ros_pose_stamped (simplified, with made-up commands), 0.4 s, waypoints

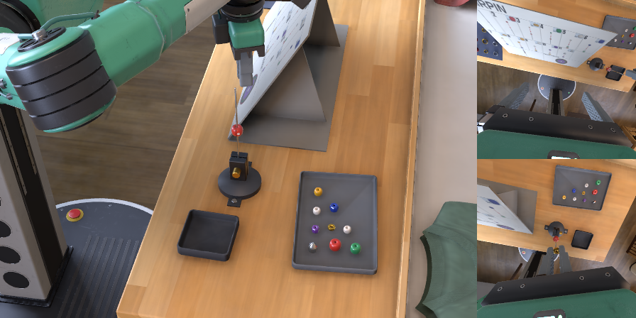R 472 -162 1105, 1 0 -100, 33 -94 0, 11. L 419 81 1219, 0 0 -100, 0 -100 0, 110. Camera 652 -1160 1901, -14 70 -70, 99 16 -3
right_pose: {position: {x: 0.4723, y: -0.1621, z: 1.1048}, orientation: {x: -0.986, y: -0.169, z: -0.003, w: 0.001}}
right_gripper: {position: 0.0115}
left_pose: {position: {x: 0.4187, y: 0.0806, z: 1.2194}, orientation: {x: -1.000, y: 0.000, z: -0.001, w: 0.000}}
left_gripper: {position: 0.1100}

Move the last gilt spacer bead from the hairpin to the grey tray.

right_pose: {position: {x: 0.5866, y: -0.1656, z: 0.9914}, orientation: {x: -0.986, y: -0.169, z: -0.003, w: 0.000}}
right_gripper: {position: 0.0078}
left_pose: {position: {x: 0.4200, y: 0.0805, z: 1.2189}, orientation: {x: -1.000, y: 0.000, z: 0.000, w: 0.000}}
